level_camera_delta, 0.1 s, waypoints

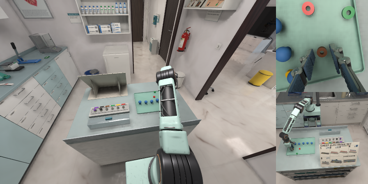R 263 686 697, -1 100 0, -13 0 99, 37. Base. Camera 1573, 0 68 73, 100 0 0

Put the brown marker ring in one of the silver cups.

R500499500500500500479 B501500500
